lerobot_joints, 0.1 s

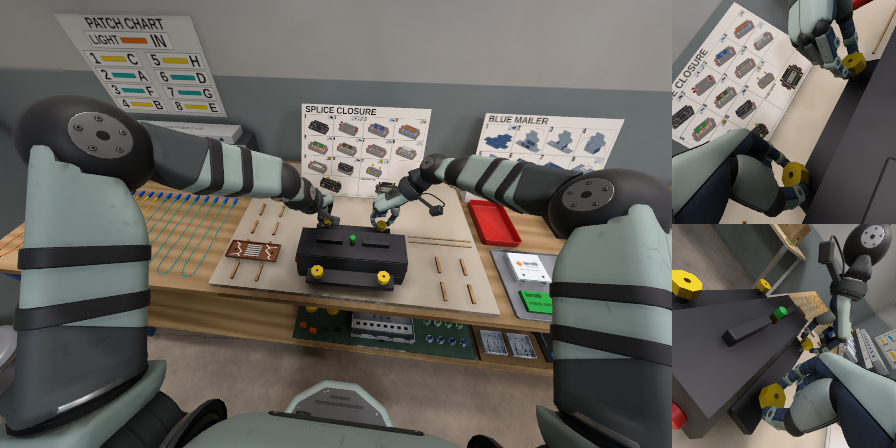R joints 120 14 27 70 -11 -54 -83, 565 -80 102, -1 0 -100, -8 100 0, 11, tips 12 24 105, 14 60 105, 5 36 56, -9 34 51. L joints 134 12 33 103 24 3 -18, 564 82 100, 0 0 -100, -96 28 0, 13, tips 14 -21 104, 12 -56 105, 5 -36 55, -9 -34 50. Torso joints 673. Base. Head 6 49. Camera 133 7 583, 65 7 -75, 10 -99 0
{"right_j1.pos": 119.5, "right_j2.pos": 14.3, "right_j3.pos": 27.1, "right_j4.pos": 70.4, "right_j5.pos": -11.0, "right_j6.pos": -54.1, "right_j7.pos": -82.8, "right_grip.pos": 14, "right_thumb_x.pos": 12.0, "right_thumb_y.pos": 24.0, "right_thumb_z.pos": 104.7, "right_index_x.pos": 13.7, "right_index_y.pos": 59.5, "right_index_z.pos": 105.3, "right_middle_x.pos": 5.3, "right_middle_y.pos": 36.4, "right_middle_z.pos": 56.2, "right_ring_x.pos": -8.8, "right_ring_y.pos": 34.2, "right_ring_z.pos": 50.5, "left_j1.pos": 133.7, "left_j2.pos": 11.7, "left_j3.pos": 32.9, "left_j4.pos": 102.8, "left_j5.pos": 24.5, "left_j6.pos": 2.5, "left_j7.pos": -18.1, "left_grip.pos": 16, "left_thumb_x.pos": 13.9, "left_thumb_y.pos": -20.7, "left_thumb_z.pos": 104.1, "left_index_x.pos": 12.4, "left_index_y.pos": -55.8, "left_index_z.pos": 104.9, "left_middle_x.pos": 5.3, "left_middle_y.pos": -36.4, "left_middle_z.pos": 54.8, "left_ring_x.pos": -8.8, "left_ring_y.pos": -34.5, "left_ring_z.pos": 49.9, "t1.pos": 673.1, "forward.pos": 0.0, "left.pos": 0.0, "turn_left.pos": 0.0, "pan.pos": 5.9, "tilt.pos": 48.8}

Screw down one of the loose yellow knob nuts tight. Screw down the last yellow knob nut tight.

{"right_j1.pos": 126.5, "right_j2.pos": 18.5, "right_j3.pos": 28.7, "right_j4.pos": 86.7, "right_j5.pos": -0.6, "right_j6.pos": -30.5, "right_j7.pos": -68.5, "right_grip.pos": 0, "right_thumb_x.pos": 13.9, "right_thumb_y.pos": 38.1, "right_thumb_z.pos": 101.1, "right_index_x.pos": 14.7, "right_index_y.pos": 47.3, "right_index_z.pos": 102.5, "right_middle_x.pos": 5.3, "right_middle_y.pos": 36.4, "right_middle_z.pos": 54.7, "right_ring_x.pos": -8.8, "right_ring_y.pos": 35.2, "right_ring_z.pos": 49.1, "left_j1.pos": 131.8, "left_j2.pos": 17.5, "left_j3.pos": 28.9, "left_j4.pos": 97.9, "left_j5.pos": 8.7, "left_j6.pos": -10.0, "left_j7.pos": -45.8, "left_grip.pos": 0, "left_thumb_x.pos": 13.6, "left_thumb_y.pos": -34.3, "left_thumb_z.pos": 100.4, "left_index_x.pos": 14.9, "left_index_y.pos": -43.0, "left_index_z.pos": 101.1, "left_middle_x.pos": 5.2, "left_middle_y.pos": -37.4, "left_middle_z.pos": 52.8, "left_ring_x.pos": -8.8, "left_ring_y.pos": -35.2, "left_ring_z.pos": 48.8, "t1.pos": 671.9, "forward.pos": -0.1, "left.pos": 0.0, "turn_left.pos": 0.0, "pan.pos": 5.9, "tilt.pos": 48.8}
